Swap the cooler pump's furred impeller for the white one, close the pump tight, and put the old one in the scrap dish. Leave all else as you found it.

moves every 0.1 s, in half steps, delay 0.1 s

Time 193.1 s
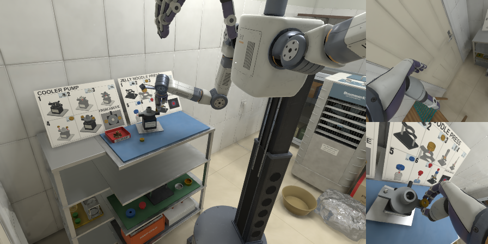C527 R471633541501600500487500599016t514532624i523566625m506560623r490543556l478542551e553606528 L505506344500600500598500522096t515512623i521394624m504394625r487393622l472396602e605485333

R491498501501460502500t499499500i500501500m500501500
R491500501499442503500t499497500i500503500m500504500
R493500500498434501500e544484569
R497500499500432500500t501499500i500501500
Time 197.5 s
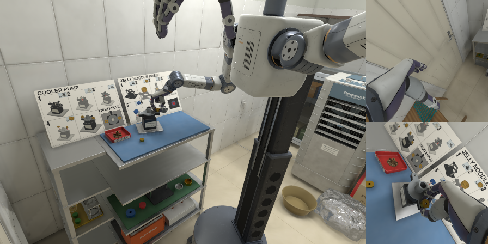C527 R470633542500600501408500539023t515528624i524566625m506565625r490541566l479539560e570594562 L505506344500600500598500522096t515512623i521394624m504394625r487393622l472396602e605485333

R501500497500546500500t502519495i499491498m500491497l501500497
Rr500500497
Rt503515496r500500497l501501497
hold
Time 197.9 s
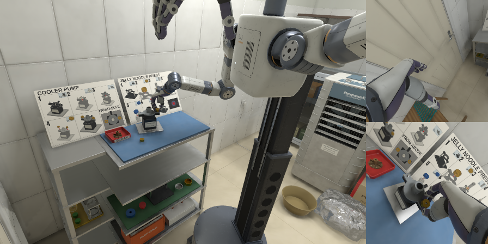C527 R470633541500600501421500562018t514531624i524565625m506564624r490540562l479539557e568599552 L505506344500600500598500522096t515512623i521394624m504394625r487393622l472396602e605485333

Rr500500497l500500498
Rr500500497l500500498
R498500501500510500500
R498500501500530500500
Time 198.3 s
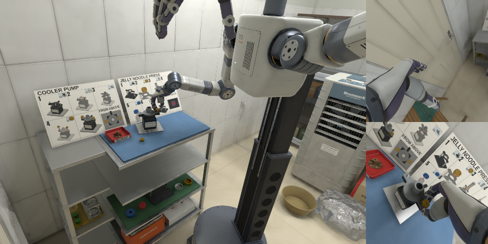C527 R470633542500600501422500562018t515531624i524565625m507564624r491540559l479539554e568600552 L505506344500600500598500522096t515512623i521394624m504394625r487393622l472396602e605485333

R498502501500548500500r499501498l500501498
R498502501500556500500
R498500501500556500500
R498500501500556500500
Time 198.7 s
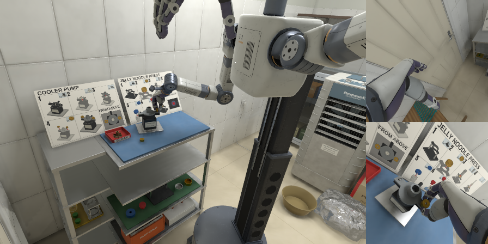C527 R470633541500600500446500584018t515531624i524564625m507563624r490541557l479540552e563604542 L505506344500600500598500522096t515512623i521394624m504394625r487393622l472396602e605485333

R498502501500556500500r500502499l500501499e457510447
R498502501502556499500
R498500501502546499500
R498500501502526499500
